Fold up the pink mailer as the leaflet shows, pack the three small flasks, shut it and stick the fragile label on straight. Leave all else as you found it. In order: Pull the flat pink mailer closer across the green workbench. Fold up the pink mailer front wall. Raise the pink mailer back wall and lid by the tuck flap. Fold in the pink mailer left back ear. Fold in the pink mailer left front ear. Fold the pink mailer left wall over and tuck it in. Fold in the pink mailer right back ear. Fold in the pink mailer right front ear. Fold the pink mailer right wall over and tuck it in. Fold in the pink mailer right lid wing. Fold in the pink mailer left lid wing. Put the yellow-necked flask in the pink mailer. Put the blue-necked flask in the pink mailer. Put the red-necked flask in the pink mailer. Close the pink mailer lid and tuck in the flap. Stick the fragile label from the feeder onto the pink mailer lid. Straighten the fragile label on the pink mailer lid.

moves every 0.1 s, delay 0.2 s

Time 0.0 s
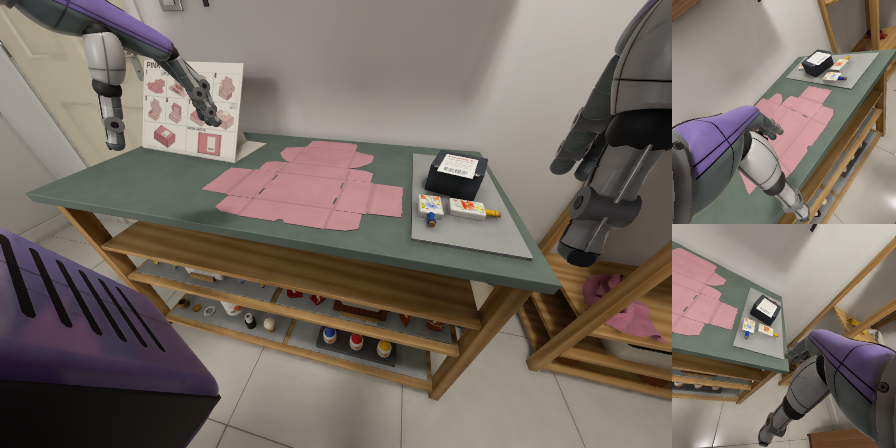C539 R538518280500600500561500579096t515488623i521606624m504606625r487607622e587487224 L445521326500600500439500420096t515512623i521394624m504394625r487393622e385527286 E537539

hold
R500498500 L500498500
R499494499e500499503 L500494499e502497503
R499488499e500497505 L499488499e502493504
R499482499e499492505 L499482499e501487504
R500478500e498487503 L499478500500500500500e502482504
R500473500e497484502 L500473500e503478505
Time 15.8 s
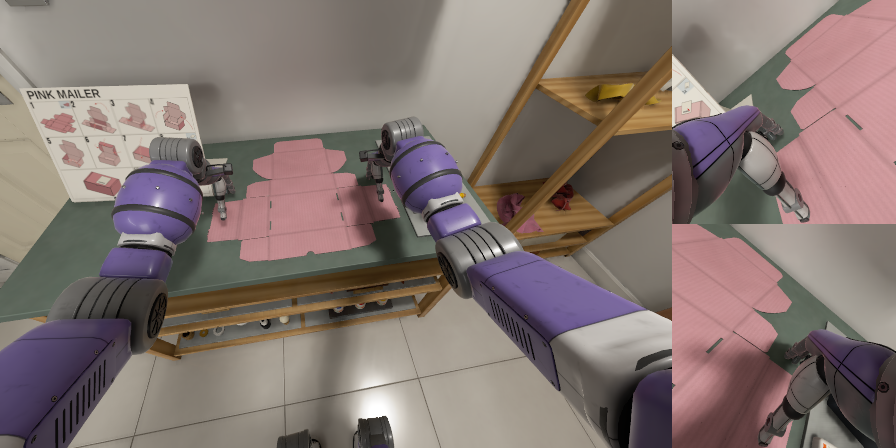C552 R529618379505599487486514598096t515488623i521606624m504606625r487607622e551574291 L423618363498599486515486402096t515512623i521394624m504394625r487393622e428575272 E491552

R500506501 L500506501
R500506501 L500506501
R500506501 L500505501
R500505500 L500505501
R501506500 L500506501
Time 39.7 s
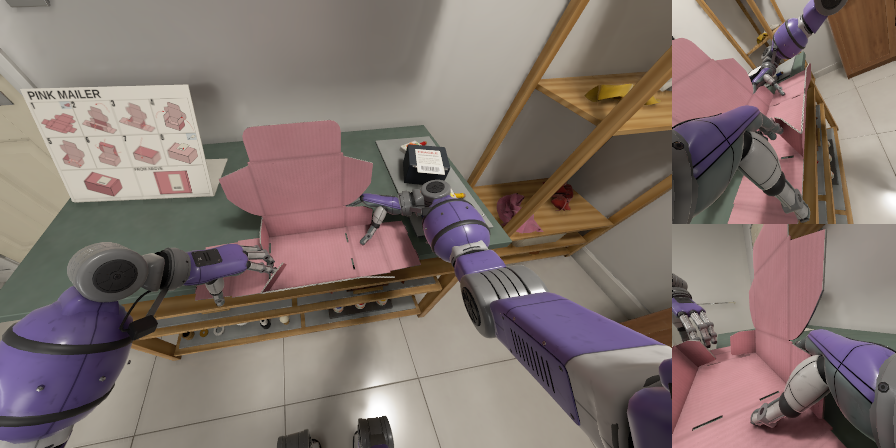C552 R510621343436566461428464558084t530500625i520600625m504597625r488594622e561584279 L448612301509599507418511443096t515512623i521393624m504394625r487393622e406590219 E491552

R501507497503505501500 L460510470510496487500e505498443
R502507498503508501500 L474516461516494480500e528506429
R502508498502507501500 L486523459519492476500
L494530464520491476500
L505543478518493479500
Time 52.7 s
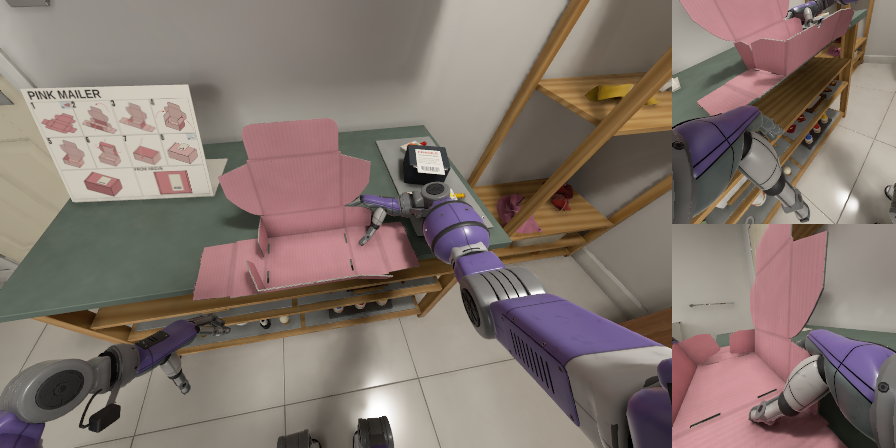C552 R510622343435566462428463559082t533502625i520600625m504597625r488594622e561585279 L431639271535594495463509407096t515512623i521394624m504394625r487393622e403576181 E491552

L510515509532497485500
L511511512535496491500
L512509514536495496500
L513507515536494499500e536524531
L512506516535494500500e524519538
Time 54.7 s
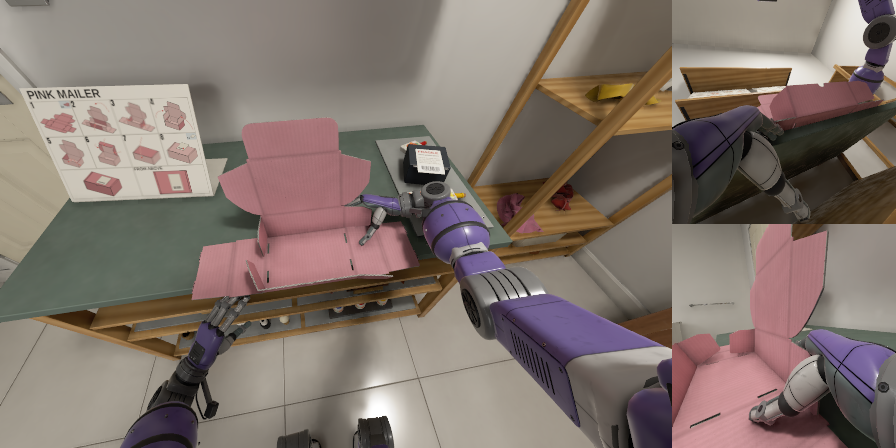C552 R510622343435566462428464559082t533502625i520600625m504597625r488594622e561585279 L443642296553532579486595471096t515512623i521394624m504394625r487393622e440602207 E491552

L486468498471500486500m499498500e479484455
L488468498471500484500e469480462
L492468498472501482500
L495468498474502480500
L496468497474502479500i501496499
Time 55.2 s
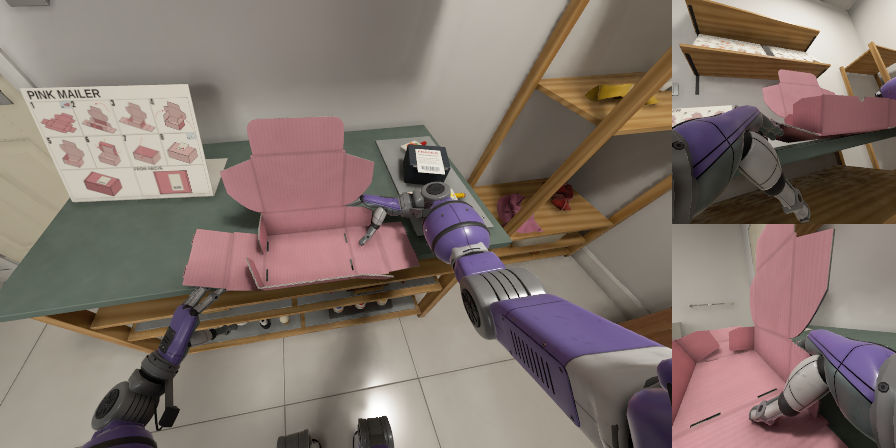C552 R510622343435565462428463560082t533502625i520600625m504597625r488594622e561585279 L437628294563551558505572431096t515512623i520397625m504393625r487393622e428594187 E491552

L497470498479502479500i502496499
L500475499490502480500i502496499
L504481500504501482500
L509489502519500485500e539527511
L512493504529499486500
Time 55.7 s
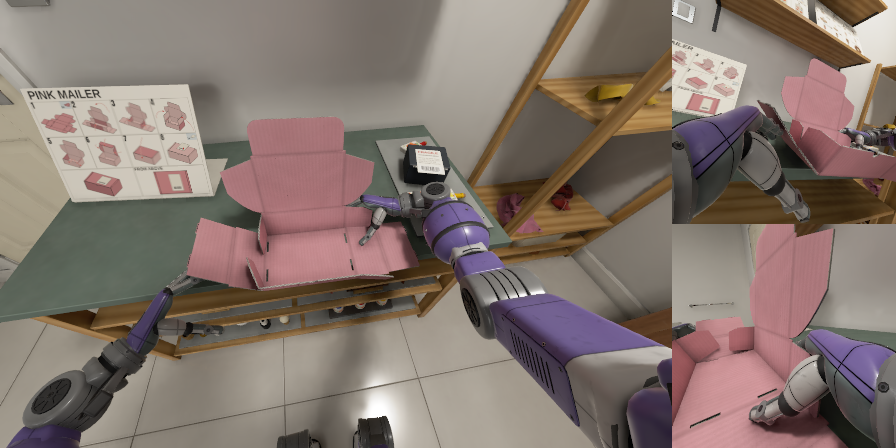C552 R510622343435565462428463559082t533502625i520600625m504597625r488594622e561585279 L437613292582542539521541411096t515512623i521394624m504393625r487393622e415586183 E491552

L514496505532498487500i502498499
L518496504529497488500
L525496504524496488500
L529495505518496489500i501497499
L529495508512498491500
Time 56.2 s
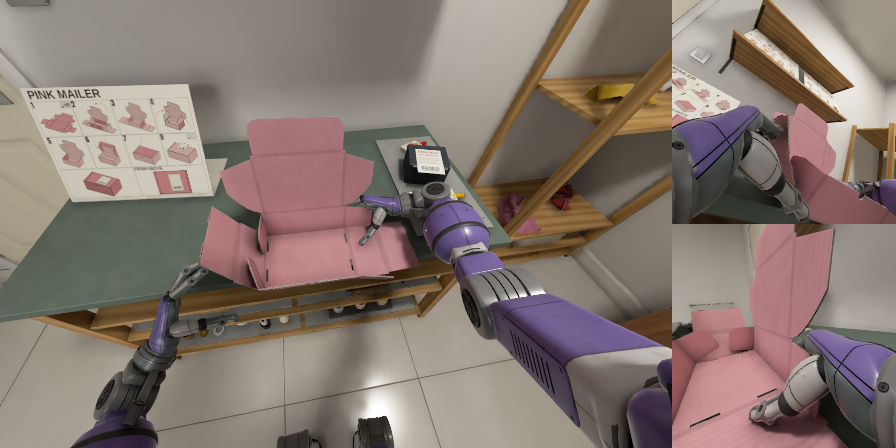C552 R510622343435566462428464559082t533502625i520600625m504597625r488594622e561585279 L444608294585499552537570440096t515512623i522395625m504393625r487393622e440600196 E491552

L524494514504501494500
L516493522493505498500e496501506
L509492528487508503500e479499504
L505493530486511507500i499500500
L503495527489510508500i499501500
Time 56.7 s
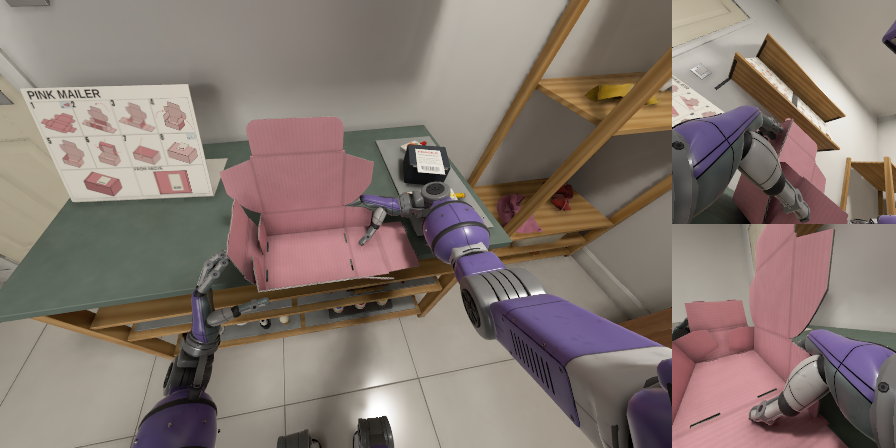C552 R510622343435566462428463559082t533502625i520600625m504597625r488594622e561585279 L456604301585485551545570445096t515512623i522392623m504393625r487393622e444602202 E491552

L501498515m500501500
Li499501500
L500501501500500501500m501501500
L500500501i500501501
hold
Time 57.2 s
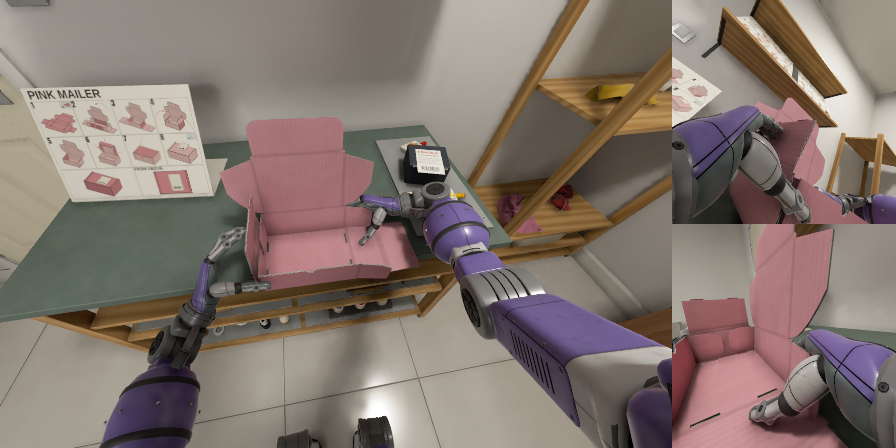C552 R510622343435566462428463559082t533502625i520600625m504597625r488594622e561585279 L457603309590498543533566432096t515513623i521393624m504393625r487393622e437602206 E491552

R499509497503498500500 L503500502498502503500
R498509497503496500500 L508499506494507510500t499498501m500501500
R497509496503494500500 L512499508491509516500
R497508496502492501500 L514499507489507519500t499497501
R497508496502493501500 L516501504490505520500
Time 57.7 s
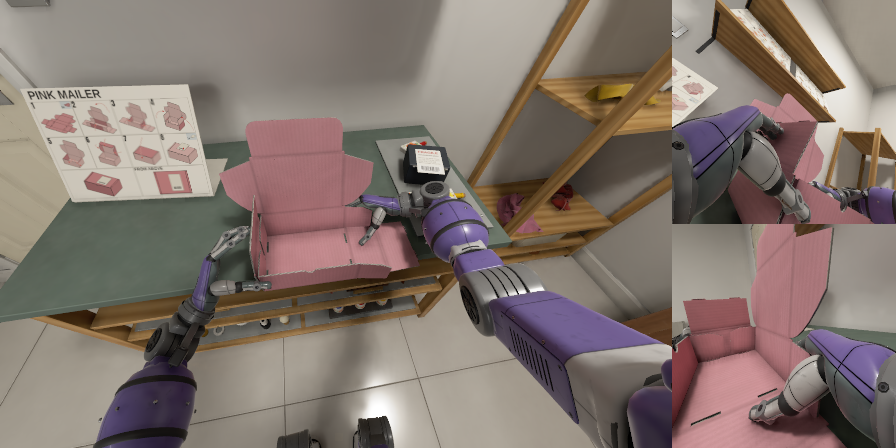C552 R509622343436566460426463557082t534502625i520600625m504597625r488594622e560583282 L459603310593509536522565427096t516514623i521394624m505394625r487393622e429600207 E491552

L518501502492506521500e458483504
R500508496503498500500 L518501502493507522500t499496501
R500508496 L516503502491506523500r500503501
L512504503490504522500r500504501
L509505502489503521500r500505502
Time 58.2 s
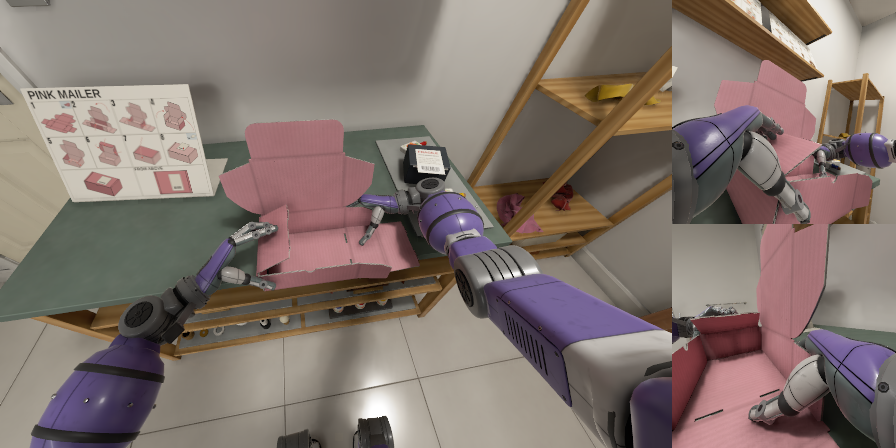C552 R509622343439566456423463552082t534502625i519601625m504597625r488594622e558580285 L467604311585547523492556417096t515513623i521394624m504394625r487390620e408590210 E491552

L507504501489501521500m500499500e465468528
L505504501489500521500r500504502
L504505501489499521500t501500500r500505501
L502506501488498522500t501502500r500505501
L502506501488498523500
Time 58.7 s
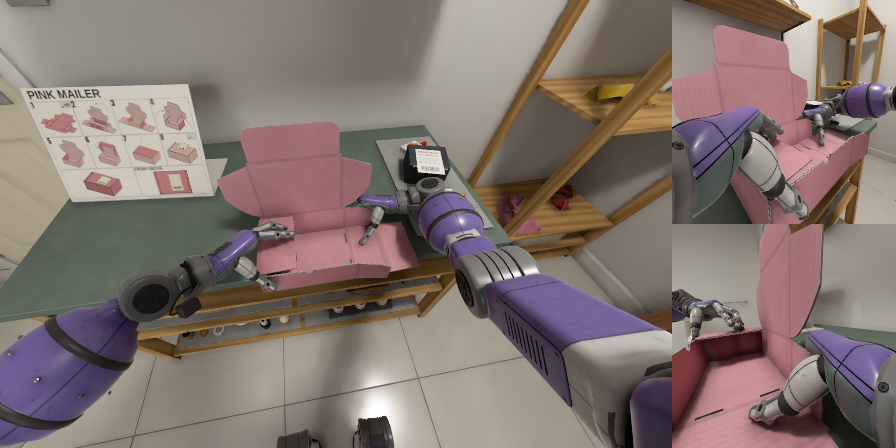C552 R509622343439566455423463552082t534502625i519601625m504597625r488594622e558580285 L470607311562578510472533410096t514510623i521394624m504393625r488392621e394579222 E491552

L501507500489498522500
L500506500489500521500
L497504501488504520500
L495501503487508519500r498505502
L495500503486510518500
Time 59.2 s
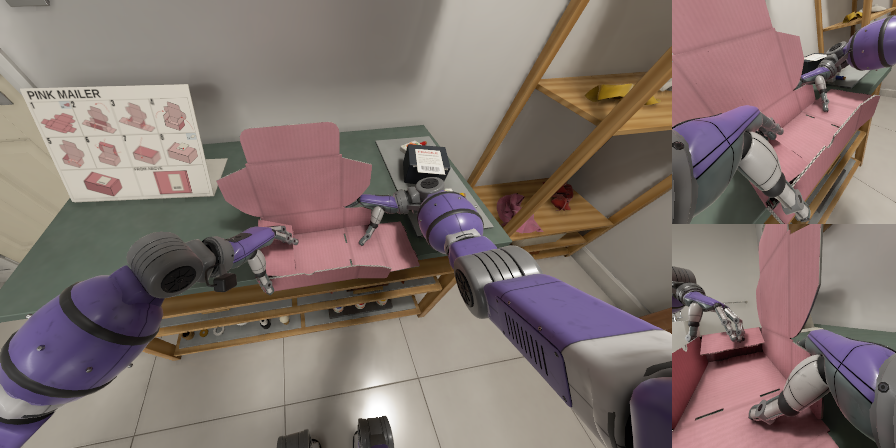C552 R509622343439566455422463552082t534502625i519601625m504597625r488594622e558580285 L469610310528596494467504406096t515512623i521394624m504393625r489393621e399581236 E491552

L494500503487512518500t499495501i500503501m500501500r499506500
L493501503490515516500t499496501m500504500r499503500
L491502504493518513500t499496501r499504500
L489503505495520511500r499504500
L488504505495521510500t498497501r499504500
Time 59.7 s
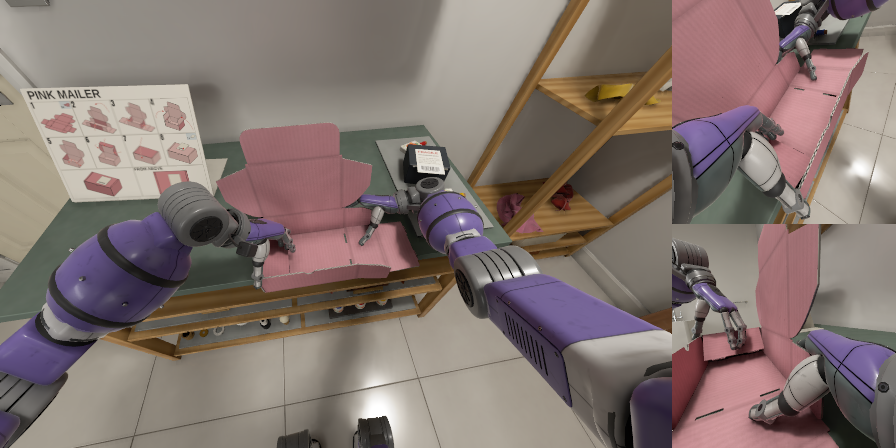C552 R509622343439566455422463551082t534503625i519601625m504597625r488594622e558580285 L465611310494596474451474417096t516510624i521397625m504396625r488395621e403576254 E491552

L488504505495522509500t499499500
L490503504496518508500
Lt500501500r498502501
hold
L500501500500500500500r498501501
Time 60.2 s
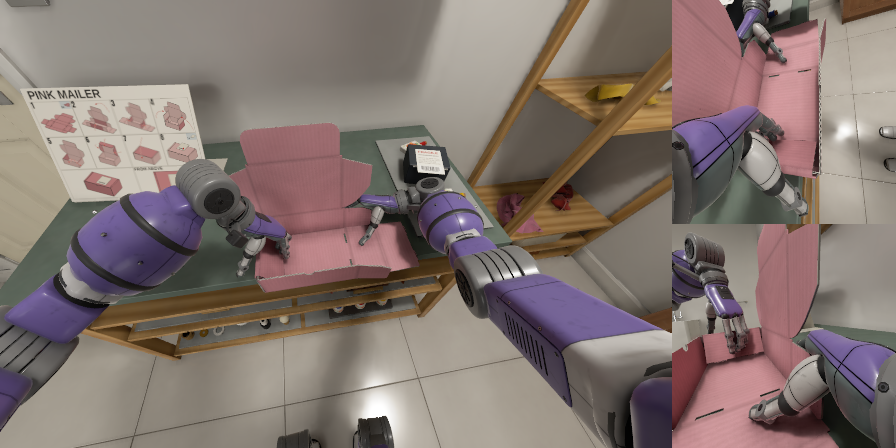C552 R509622343439566455422463551082t534503625i519601625m504597625r488594622e558580285 L458612312470591473431460440095t515508624i521397625m504397625r488398621e405571260 E491552

hold
hold
L498504503501504498500t500498500i500502500m500501500r500502500
L496506505502509496500t500492502i500505501m500503500r500505500
L495507505503512494500t501482503i499510502m500506501r500503500
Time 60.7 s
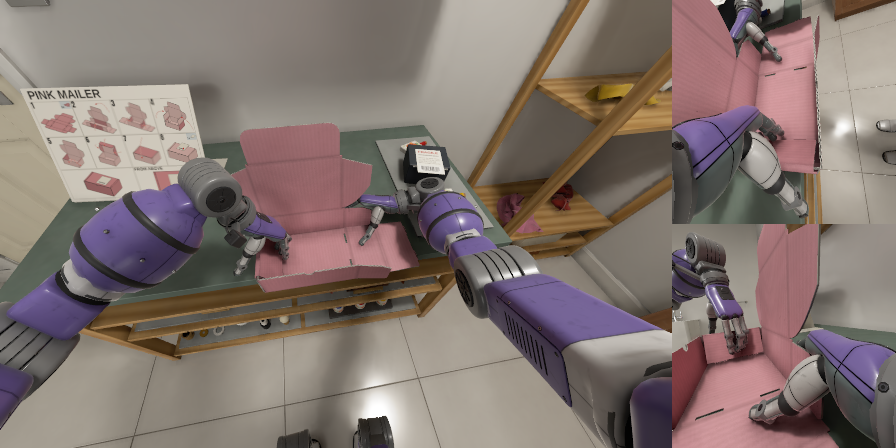C552 R509622343439566455422463551082t534503625i519601625m504597625r488594622e558580285 L459612312469592474430460441096t515508624i521397625m504397625r487398622e405571260 E491552

L496507505503512494500t500490501i500505501m500504500
L497507505503512494500t500499500i500501500m500501500r500502500
L497507505502512494500t500504499i500499499m499500500r500501500
L497507505502512494500t500502499m500501500r500502500
L498507506503512494500i500501500
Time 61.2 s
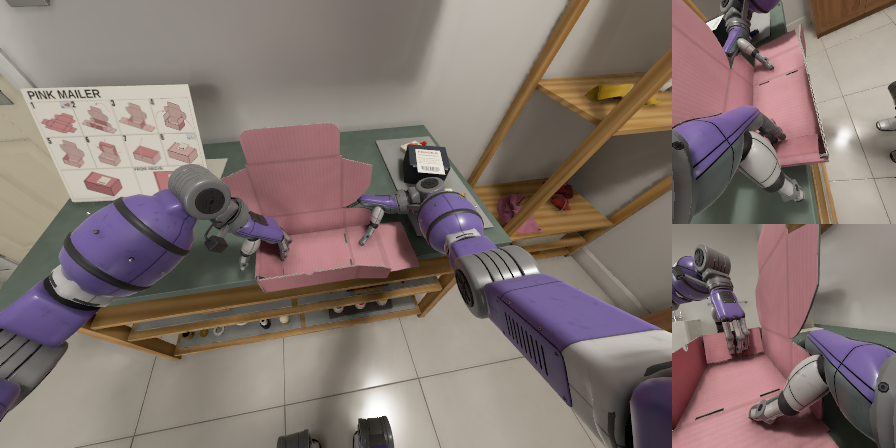C552 R509622343439566455422463551082t534503625i519601625m504597625r488594622e558580285 L457615315475596485415471455078t515497626i521405626m504402625r488402621e402571257 E491552

L499507506503512494500t500499500i500501500m500502500
L499507505503512494500t500498500i500502500m500502500r499502501
L499506505503512494500i500502500
L499506505502511495500t500498500m500502500r500501500
L500505504502509496500t500498500i500502500m500502500
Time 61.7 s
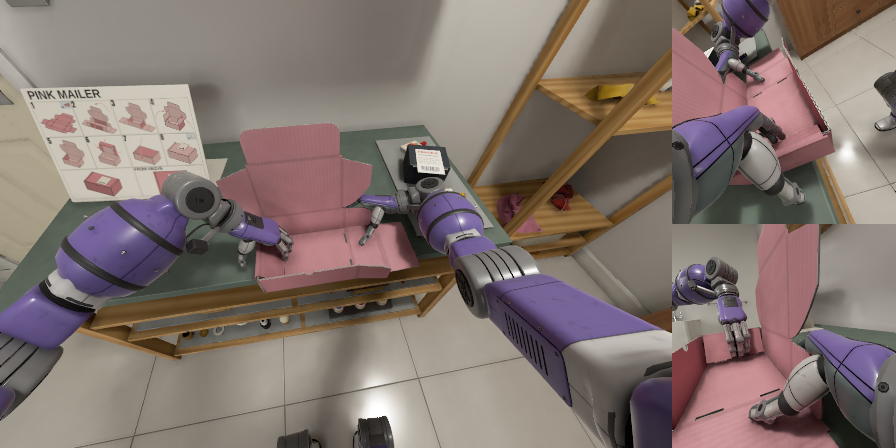C552 R509622343439566455422463551082t534503625i519601625m504597625r488594622e558580285 L457618318483598494405482474076t515496626i521406626m504404625r487404622e402572256 E491552

L501503503501506498500
L502502501i500503500m500502500r500501500
L503501501t500499500
L504501501t500498499
L503501501i500503500m500501500r500501500
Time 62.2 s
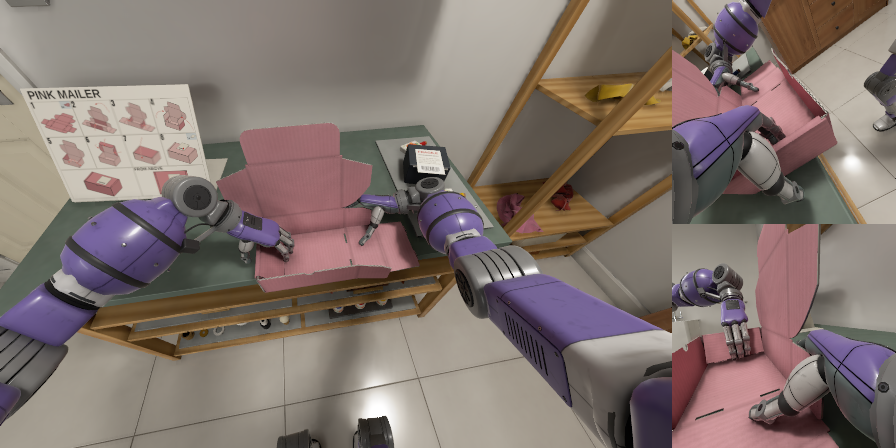C552 R509622343439566455422463551082t534503625i519601625m504597625r488594622e558580285 L457620319488599498402488485072t515494626i521408626m504406625r488405622e403573257 E491552

L501501501t500496500i500504500m500503500
L498501501t500494500i500507500m500505500r500501500
L496500501501500498500t500492500i500508500m500505500r500502500
L495498501501500496500t500492499i500508500m500505500
L496497500501500493500t500491499i500510500m500507500r500502500
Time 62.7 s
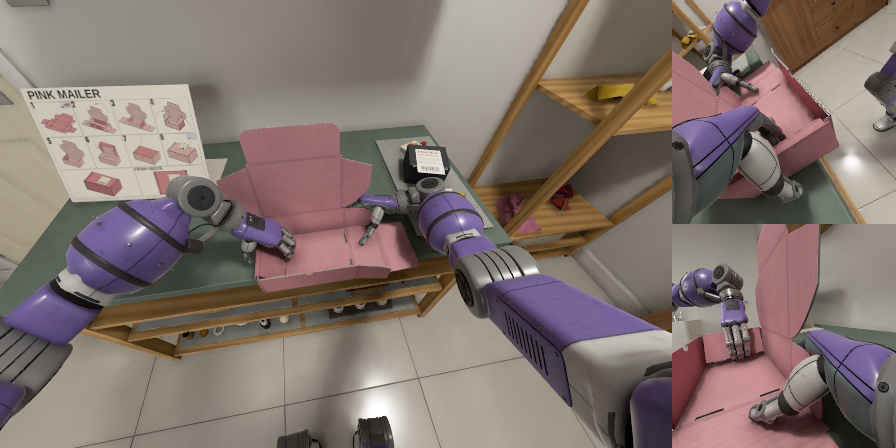C552 R509622343439566455422463551082t534503625i519601625m504597625r488594622e558580285 L458620320488599498402488485062t515488625i521411626m504410625r488406622e403573257 E491552

L496497500501500491500t500490498i499511499m500508499r500502500
L496498500502500490500t500496499i500508499m500506499
L496498500502500490500i500507500m500505500
L496498500501500490500t500501500i500506500m500504500r500501500
L496498500501500491500m500504500
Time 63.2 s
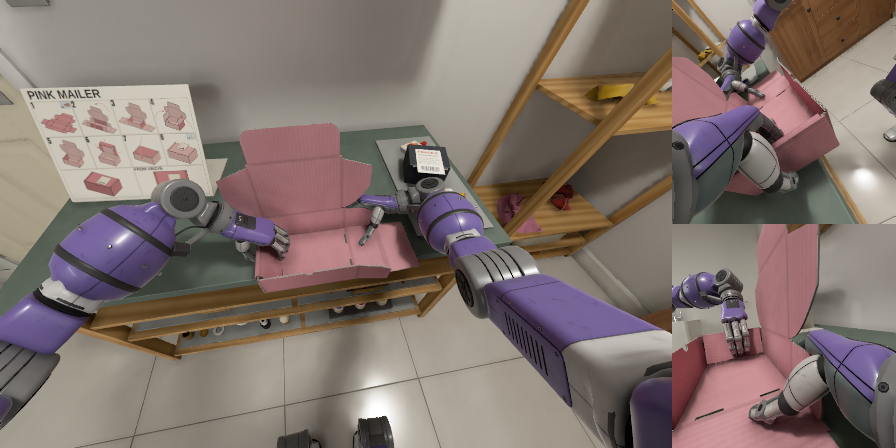C552 R509622343439566455422463551082t534503625i519601625m504597625r488594622e558580285 L457619320502600501401502485042t515477623i521420625m504419625r488409622e401574252 E491552

L497499500501500493500t500499500i500505499m500504500
L497499500501500495500t500497500i500506499r500501500
L498500500501500497500t500496500i500506500m500504500
Lt500495499i500507499m500504499r500501500
Lt500494499i500507499m500504499r500502500
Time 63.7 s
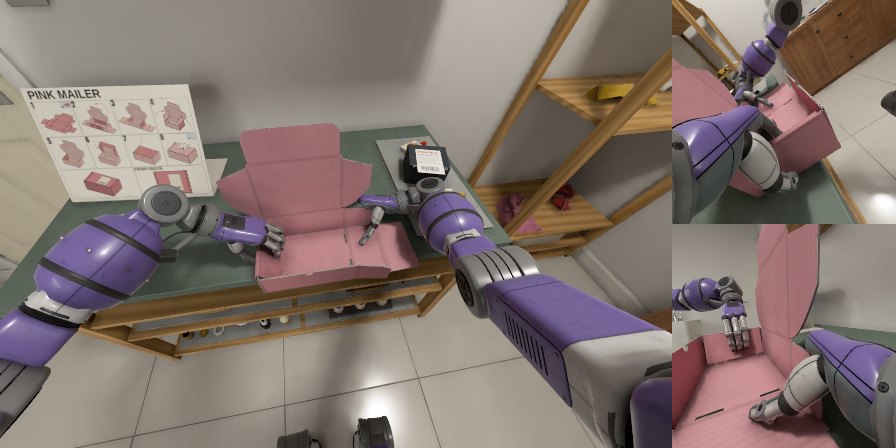C552 R509622343439566455422463551082t534503625i519601625m504597625r488594622e558580285 L456618320515599502402515485037t516476623i521424625m504423625r488410622e400575249 E491552

Lt500493499i500508499m500505499
Lt500494499i500508499r500502500
L500499500500500498500t500494499i500508499m500505500r500502500
L499498500500500494500t501494499i499509499m500505500r500502500
L498498500501500492500t501493498i499509498m500505499r500502500
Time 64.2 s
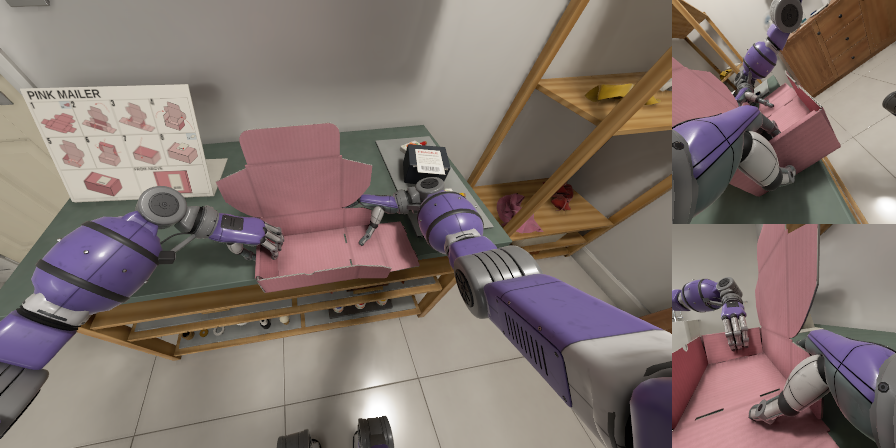C552 R509622343439566455422463551082t534503625i519601625m504597625r488594622e558580285 L456618320516599503402516485022t516467622i521430625m504429624r488413622e400575249 E491552

L498498500501500491500t501492498i499510498m500506499r500503500
L498498501501500492500t501491497i500512497m500506498
Lt501491497m500507498r500503500
Lt501489497i500513497m500507498r500503500
Lt501488496i499514496m500508498r500503500
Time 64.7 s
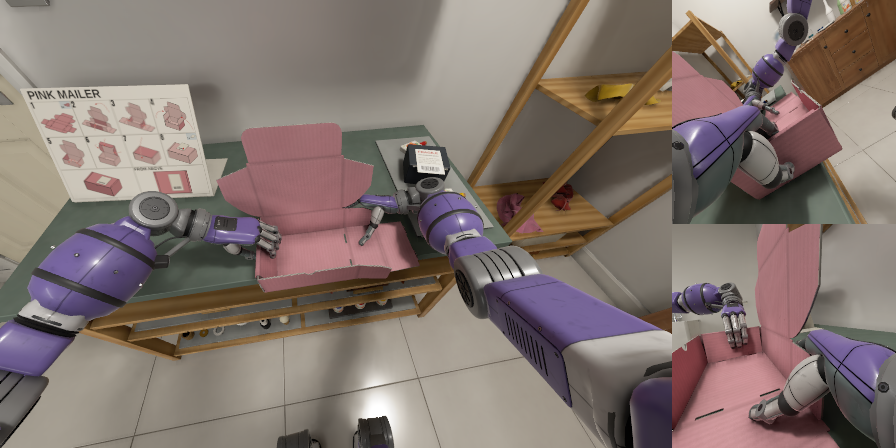C552 R509622343439566455423463551082t534503625i519601625m504597625r488594622e558580285 L456617320529596504405529485017t516464622i521432625m504431625r488416622e400577247 E491552

Lt501487495i499515496r500503500
Lt500493498i500507499m500504499r500501500
Lt500501500i500499500m500499500r500498500
Li500499500m500499500r500497500
Lt500502500i500498500m500498500r500496500
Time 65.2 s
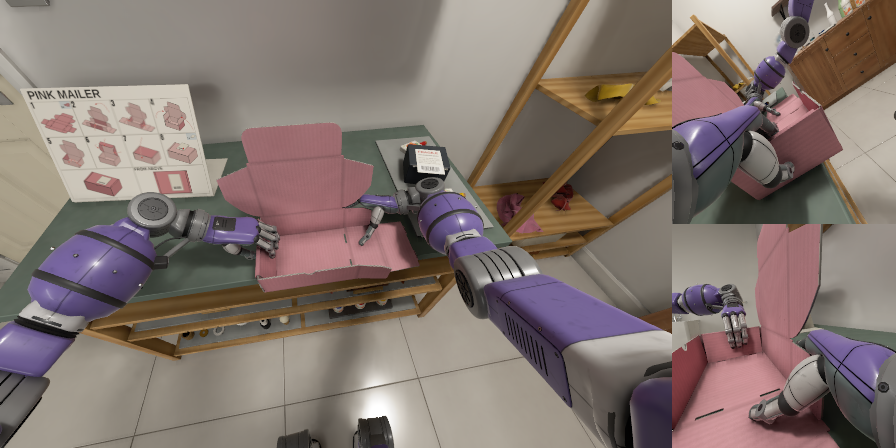C552 R509622343439566455423463551082t534503625i519601625m504597625r488594622e558580285 L456617320529596504405529485017t516464622i521432626m504431626r488420622e400577247 E491552

Lt500502500i500498500m500498500r500496500
L500500500t500503500i500498499m500498499r500496500
Lt500512501i500493499m500493499r500492500
Lt499514502i500493499m500493499r500495500
Lt499512502m500494499r500499500
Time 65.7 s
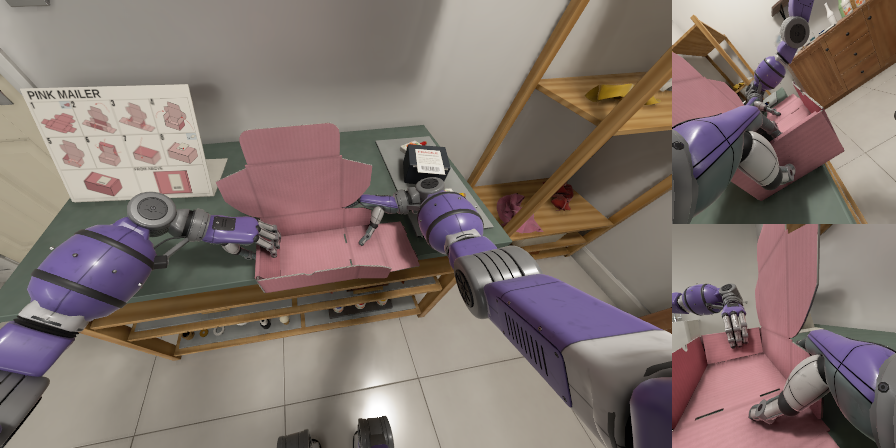C552 R509622342439566455422463551082t534503625i519601625m504597625r488594622e558580285 L456616320529596504406529485027t516468622i521426626m504426626r488414622e400577247 E491552

Lt500507501r500503500
Lt500504500r500504500
Lr500504500
Li500502500m500502500r500504500
Lm500503500r500504500
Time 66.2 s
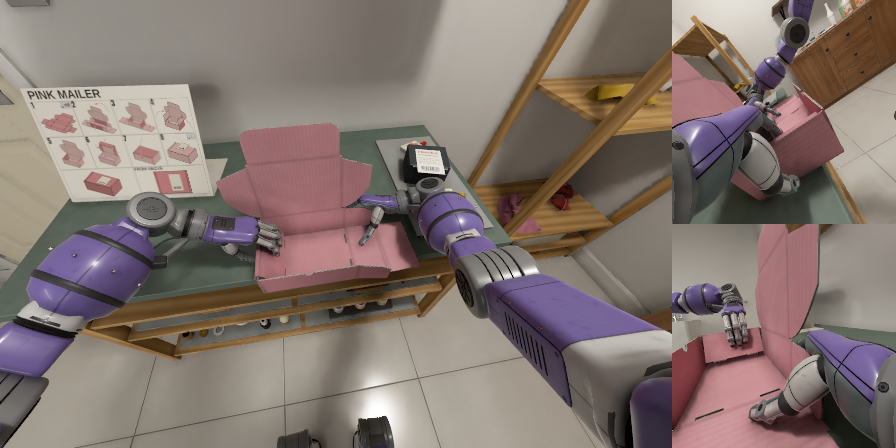C552 R509622343439566455422463551082t534503625i519601625m504597625r488594622e558580285 L456616320529596504406529485049t515483624i521419625m504418625r488413622e400577247 E491552

Li499503501m500503501r500505500
Li499503501m500503501r500505500
L502503501499500506500i500503500r500505500
L506506501497500517500i500503500m500502500
L509509502496500526500i500503500m500502500
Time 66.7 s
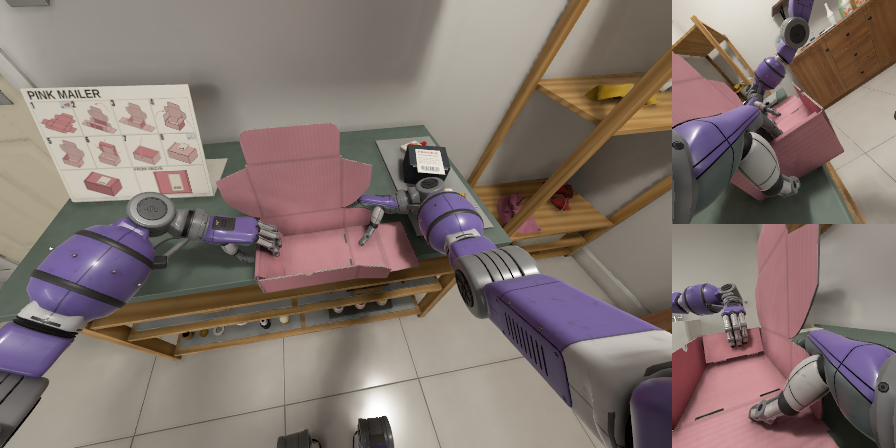C552 R509622343439566455422463551082t534503625i519601625m504597625r488594622e558580285 L456616319529596504405529485048t515483624i520421626m504421626r488420622e400576247 E491552

L510510503495500529500
L507508502496500523500
L504503502498500512500
Lm500500499
Lm500499499
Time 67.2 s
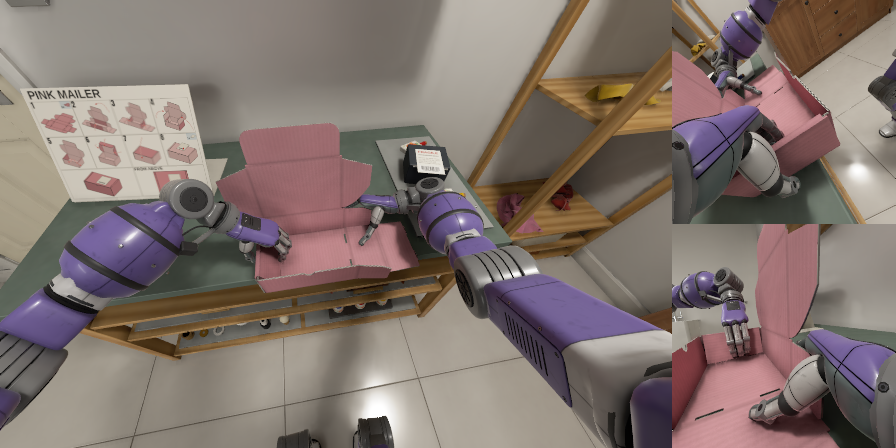C552 R509622342439566455422463551082t534503625i519601625m504597625r488594622e558580285 L458621320489599498402488485046t515483624i521423626m504422626r488422622e403573257 E491552

Li501500499m500499500
Lt500499500i500502499m500500501r500504500
L499500500t500493499i500506499m500502500r500506500
L498499500500500499500
L497498500501500497500t500494500m500502500
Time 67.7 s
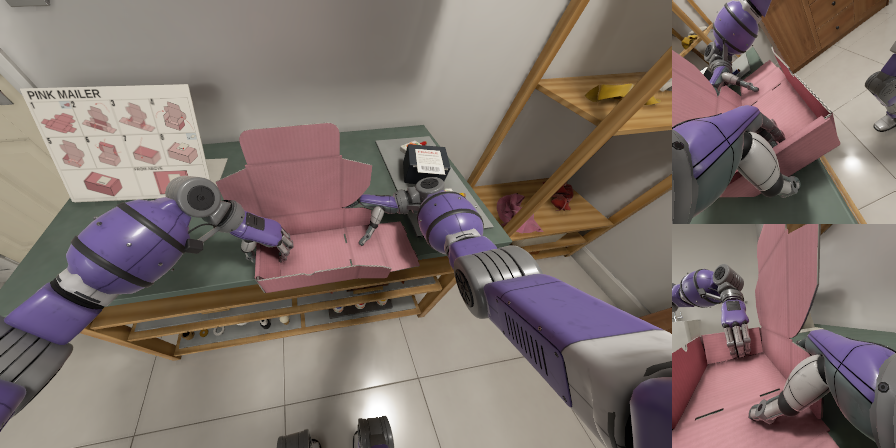C552 R509622343439566455422463551082t534503625i519601625m504597625r488594622e558580285 L458620320488599498402488485045t515483624i521423625m504422626r488424622e403573257 E491552

L497498500501500495500t500497500i500504500m500502500r500503500
L497498499501500493500t500497500i500504500m500503500r500503500
L496497500501500491500t500497500i500505500r500502500
L495497500502500490500t500497500i500505500m500503500e492499490
L496497500502500489500t500497500i500506500m500503500r500502499
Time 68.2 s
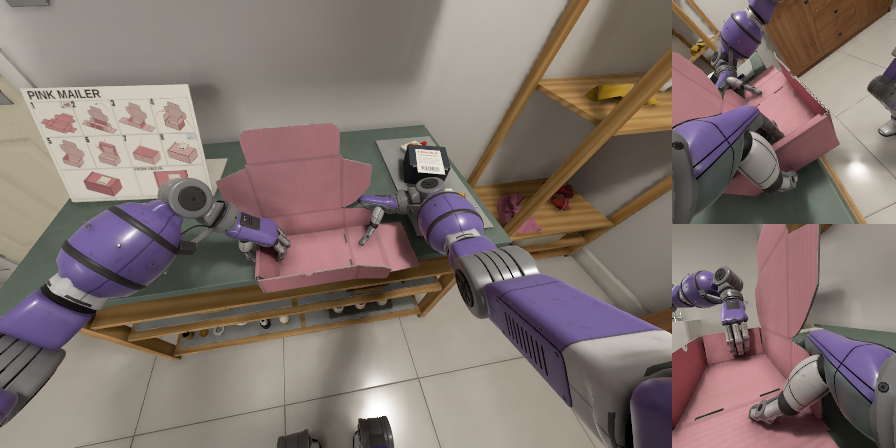C552 R509622342439566455422463551082t534503625i519601625m504597625r488594622e558580285 L457619320496600499401496485033t515475623i521428625m504426625r488429622e401573254 E491552

L496498500501500490500t500495499i500507499m500504499
L497498500501500492500t500494499i500508499m500504500
L497499500501500494500t501493498i500508498m500504499
L498499500501500496500t501494499i500509498m500504500
Lt500494499i499509498m500504499
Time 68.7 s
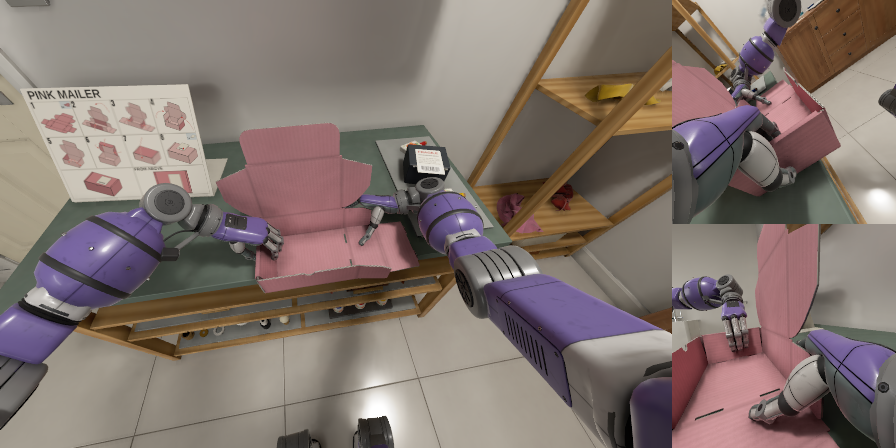C552 R509622342439566455422463551082t534503625i519601625m504597625r488594622e558580285 L456618319513599502402513485022t515468623i521431626m504430625r488431621e399574250 E491552

Lt500494499i499510498m500504499
Lt500493498i499512497m500505498r500501500
Lt501491498i500513497m500506499
L499500501500500498500t501490497
L498499501501500495500t501489496i500514496m500507498r500501500
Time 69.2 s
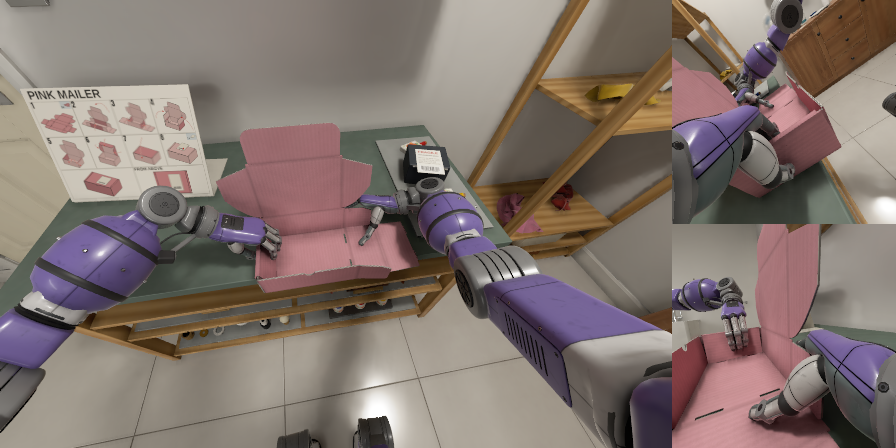C552 R509622342439566455422463551082t534503625i519601625m504597625r488594622e558580285 L456618319516599503402516485018t516465622i521432626m504432625r488431621e399574250 E491552

L498498500501500492500t501487496i499515496m500508498r500502500
L497497500501500490500t501486495i499516496
L498498500501500492500t501485494i499516495m501508497r500502500
L499499501t502485494i499516495r500502500
Lt502483494i499517494m500509497r500503499
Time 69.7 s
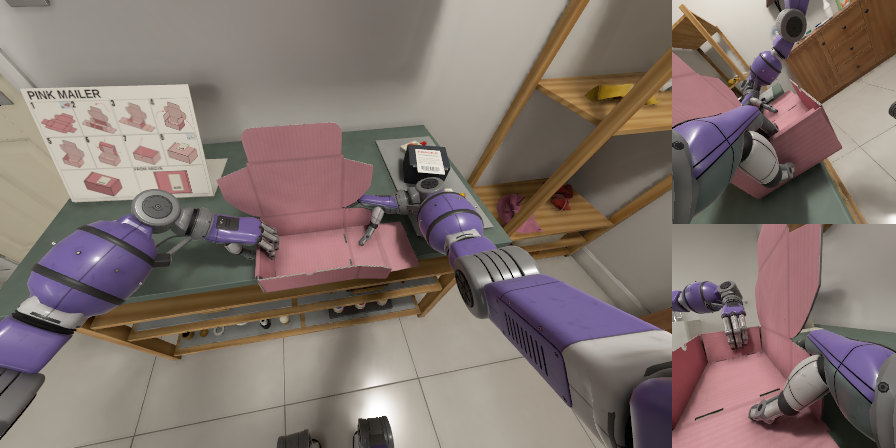C552 R509622342439566455423463551082t534503625i519601625m504597625r488594622e558580285 L456617319527596504405527485014t516463622i521434626m504434626r488432621e399576247 E491552

hold
Lt502482493i499517494m500508497r500503499
Lt501486495i499512496m500505498r500501500
Lt500496498i500503499m500501499
Lt500501500i500498500m500498500r500498500
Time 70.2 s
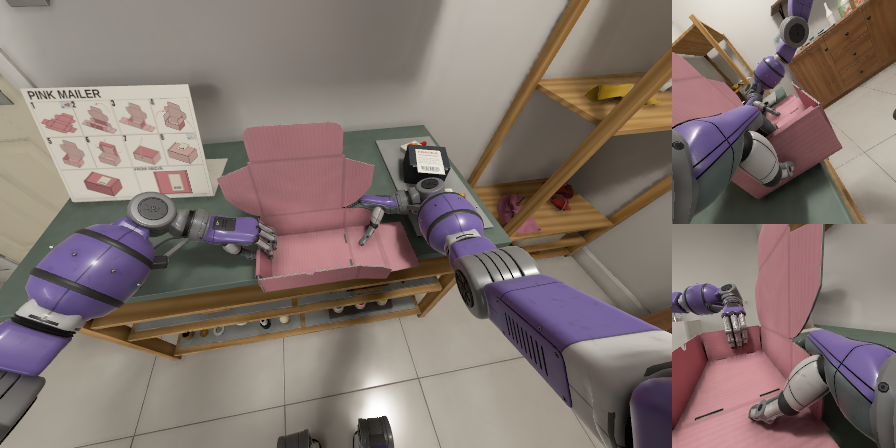C552 R509622343439566456423463551082t534503625i519601625m504597625r488594622e558580285 L456617319528596504405529485010t516462622i521438625m504437625r488435621e399576247 E491552

Lt500502500i500497500m500497500r500497500
Lt500502500i500497500m500497500r500497500
Lt500502500i500497500m500497500r500497500
Lt500506500i500494500m500494500r500494500
Lt500515501i500490500m500490500r500489501
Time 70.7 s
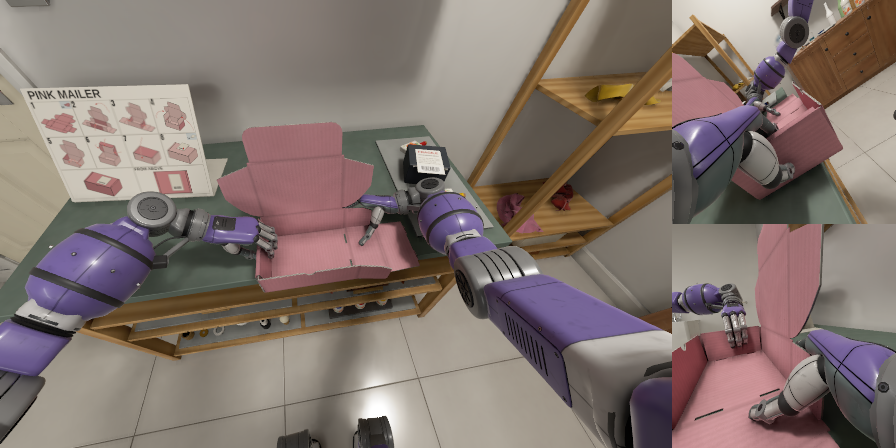C552 R509622342439566456423463551082t534503625i519601625m504597625r488594622e558580285 L456616320529596504405529485017t516465622i521434625m504433625r488432621e399576247 E491552

Lt500515502i500491500
Lr500496500
Lt499505501
Lr500501500
Lt500502500
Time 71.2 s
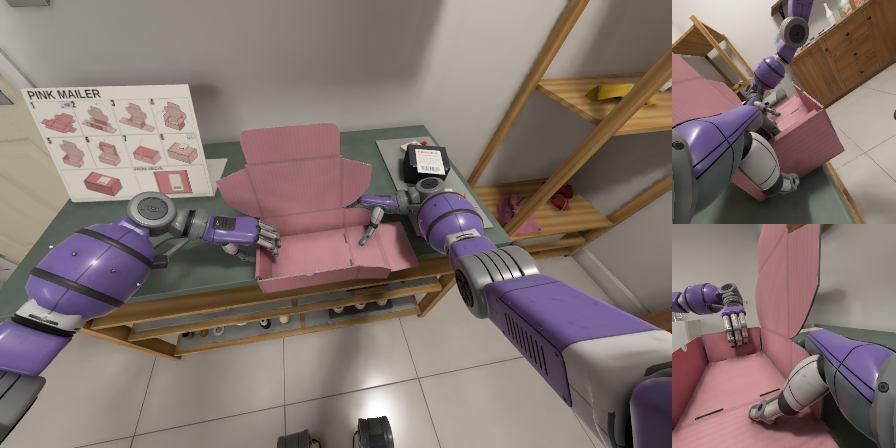C552 R509622342439566455422463551082t534503625i519601625m504597625r488594622e558580285 L456616320529596504405529485044t515482624i521423625m504423625r488422621e400576247 E491552

Lt500501500
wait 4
L500501501500500502500
L504504501498500511500
L508507501496500522500
L510509502495500528500
L509509502496500527500
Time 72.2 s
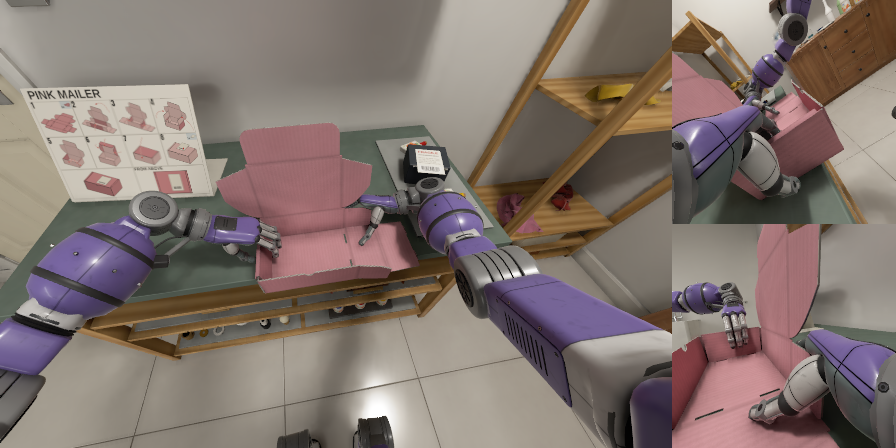C552 R509622343439566455422463551082t534503625i519601625m504597625r488594622e558580285 L456618320519598503403519485045t515483624i521423625m504423625r488422621e400574250 E491552

L505506502498499517500
L502502501499500507500
hold
L500500501500500500500
Lt500497500i500503500m500502500r500503500
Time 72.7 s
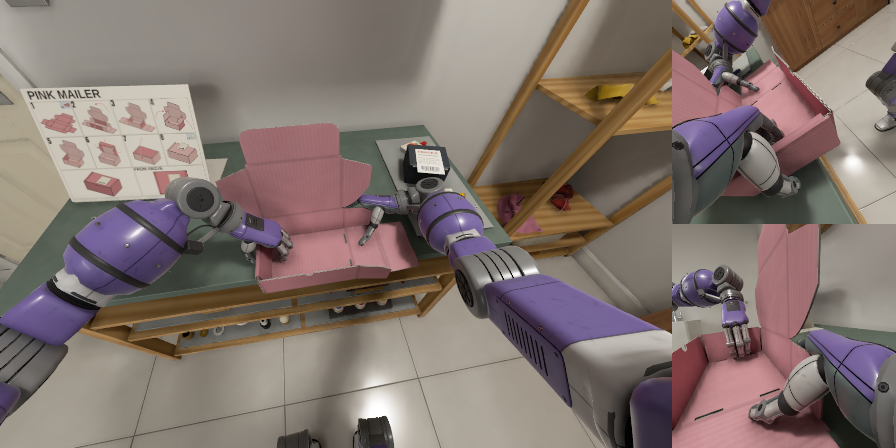C552 R509622343439566455422463551082t534503625i519601625m504597625r488594622e558580285 L458621320487599498402487485046t515484624i521423625m504423625r488422621e403572257 E491552

Lt500496500i500502500m500501500
L499499500500500499500t501488498i500506499m500503500r500505500
L498498500500500498500t500497500i500504500m500504500
L497497500501500496500t500495499i500504500m500502500r500505500
L497498500501500493500t501486497i500509499m500505499
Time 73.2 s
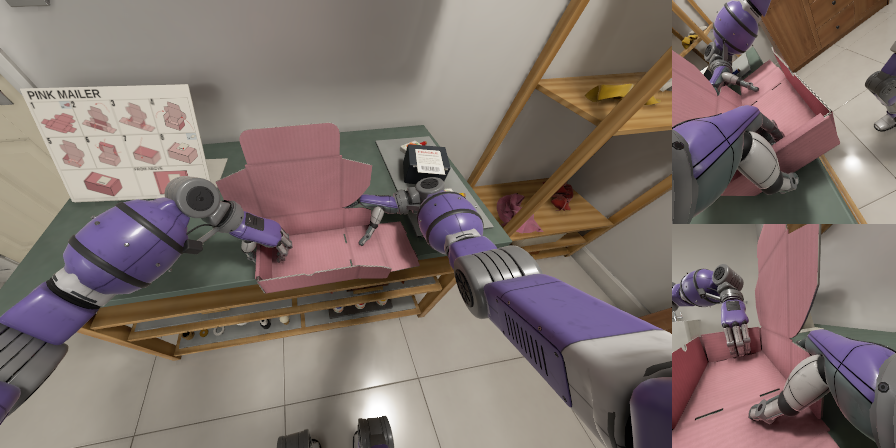C552 R509622342439566455422463551082t534503625i519601625m504597625r488594622e558580285 L458620320489599498402489484033t516475624i521428625m504426625r488427622e402572257 E491552

L497497500501500491500t500498500i500503500m500504500r500504500
L497498500501500490500t499501502i500503501m500504501r500503500
L496497500502500490500t499508502i500498501m500503501r500505500
L496498500502500490500m500505500
L496498500502500491500t500503500m500506500r499500500
